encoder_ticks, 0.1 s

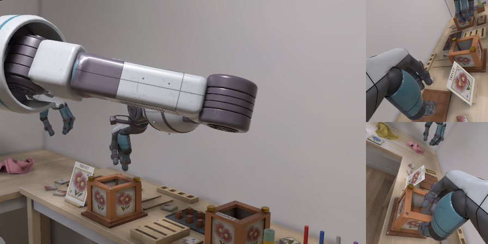R joints 69 76 -80 138 64 -40 10, 431 -164 229, 6 10 -99, 54 83 11, 33, tips 21 31 153, 34 85 154, 9 84 154. L joints 118 71 -127 114 122 -30 -47, 569 255 265, 7 -16 -98, -41 89 -17, 36, tips 22 -30 153, 34 -87 155, 9 -86 154. Torso joints 561. Base. Camera -804 -1088 652, 86 48 -18, 49 -87 2
2832,2910,1134,3623,2777,1596,2162,33,21,31,153,34,85,154,9,84,154,3386,2853,605,3351,3441,1703,1513,36,22,-30,153,34,-87,155,9,-86,154,561,0,0,2048

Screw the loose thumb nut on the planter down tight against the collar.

2812,3019,1149,3640,2786,1651,2171,33,21,31,153,34,84,155,9,84,154,3387,2853,604,3351,3438,1702,1516,36,22,-30,153,34,-86,155,9,-86,154,561,0,0,2048
